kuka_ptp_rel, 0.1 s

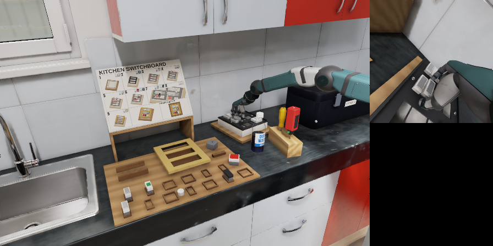R joints 80 76 38 29 3, 214 -779 75, 3 -1 -100, 14 -99 1, 36, tips 15 12 124, 15 82 125, 6 44 69. Torso joints 698. Base. Camera 953 291 652, -33 -85 -42, -92 38 -6

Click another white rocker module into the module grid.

GRIP(39.8)
SET_thumb({thumb_x 0.0, thumb_y -1.0, thumb_z 1.0})
